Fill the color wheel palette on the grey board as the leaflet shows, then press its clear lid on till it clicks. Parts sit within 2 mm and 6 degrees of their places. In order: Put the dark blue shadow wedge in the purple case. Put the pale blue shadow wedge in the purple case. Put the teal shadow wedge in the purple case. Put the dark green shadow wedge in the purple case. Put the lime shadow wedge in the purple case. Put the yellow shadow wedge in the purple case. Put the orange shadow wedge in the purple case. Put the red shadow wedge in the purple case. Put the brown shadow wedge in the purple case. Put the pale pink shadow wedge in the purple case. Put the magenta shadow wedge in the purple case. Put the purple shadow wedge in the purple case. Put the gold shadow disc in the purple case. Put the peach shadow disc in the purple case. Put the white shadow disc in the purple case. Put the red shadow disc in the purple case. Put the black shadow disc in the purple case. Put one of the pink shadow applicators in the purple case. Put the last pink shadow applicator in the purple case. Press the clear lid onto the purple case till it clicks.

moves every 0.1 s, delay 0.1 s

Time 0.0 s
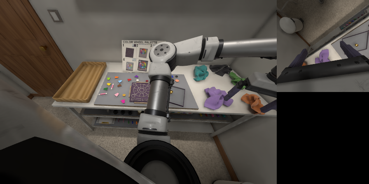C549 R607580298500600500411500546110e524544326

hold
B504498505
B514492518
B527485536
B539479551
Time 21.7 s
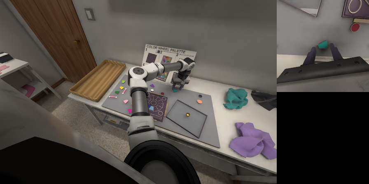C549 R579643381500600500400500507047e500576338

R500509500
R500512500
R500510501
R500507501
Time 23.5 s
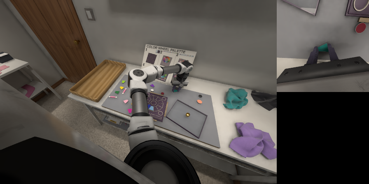C549 R579648381501600500400501507032e500578338

R492480492500491500500
R483480485500482500500
R474484477499472500500
R467488470499464500500
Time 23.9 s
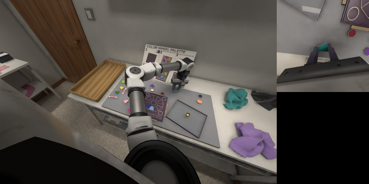C549 R574640377500600501401500488032e491573336

R462493465499458500500
R459496463499455500500e453492483
R459498462499454500500e453493480
R459499462499455500500
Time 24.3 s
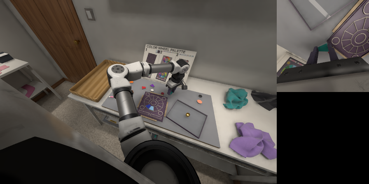C549 R560637364500600500420501440032e476569331

R459500461499455500500
R460503463499456500500
R463506466499459500500
R469508471499465501500
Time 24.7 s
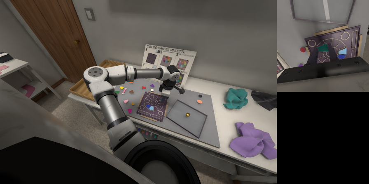C549 R544637349501600500472501404032e458565321

R476510477499473500500
R484510485500482500500
R491508492500490500500
R496504496
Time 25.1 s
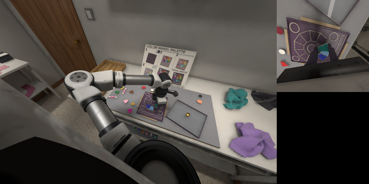C549 R533641338500600500514500401032e448564312

R499501499499499500500
hold
hold
hold
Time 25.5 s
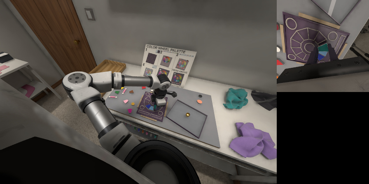C549 R532642338500600499516499401032e448565312

hold
R500504500500499500500
R500508500
R500510500
R500509500
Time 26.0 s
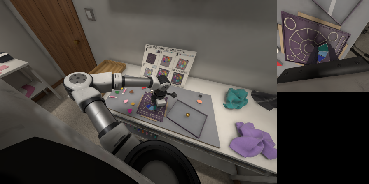C549 R532644338500600499517499401032e448565312

R500506500
R500504500
hold
R500501500
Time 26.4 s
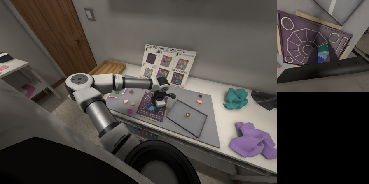C549 R532646338500600499517499401032e448567312

R500501500
hold
hold
R500501500500499500510
R500501500500499500508
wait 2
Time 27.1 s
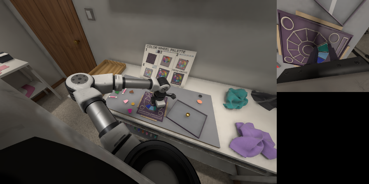C549 R532647338500600499518500402032e448567313

hold
hold
hold
hold
R500494500500500500507
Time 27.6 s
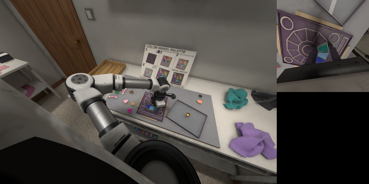C549 R532647338500600499518499402040e448567313

R499487501
R492481504500497500500
R484480508500493500500
R471482515500488500500
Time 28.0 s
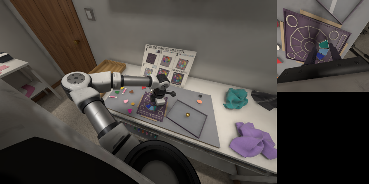C549 R529640339500600499522499403047e445563309

R460485521500484500500
R451490526500480500500
R447495529500477501500
R445498529500476501500e483503477
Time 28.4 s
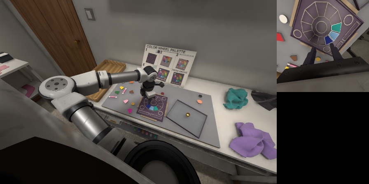C549 R510635350500600499548499412047e437561298

R444499529500476500500
R444499530500476500500
R444500530500477500500
R445502529501477500500
